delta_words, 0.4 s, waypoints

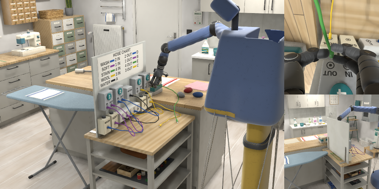R 87 902 2896, -27 95 17, -51 0 -86, 4, tips 0 -16 159, 15 6 162, -15 14 161. Base. Camera 1134, -1 32 95, 100 2 0

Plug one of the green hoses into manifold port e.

R right 17 up 22 near 62 tipnear 2 cw 3 tipright 2 close 4t500507497i500493496m500494497 B500500500
